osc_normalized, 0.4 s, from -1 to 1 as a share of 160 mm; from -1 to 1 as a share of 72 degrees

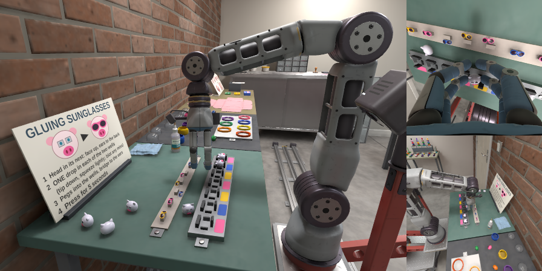R 630 74 52, -8 27 -96, 17 -95 -28, 6, tips 18 -12 144, 18 10 144, -18 19 147, -18 -19 146. Camera 522 652 332, 17 -93 -32, -98 -18 1

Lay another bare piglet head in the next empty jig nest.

[-0.129, -0.095, -0.039, -0.185, 0.072, -0.101, 0.91, 0.000, 0.000, 0.000, 0.000, 0.000, 0.000, 0.000, 0.000, 0.000, 0.000, 0.000, 0.000]
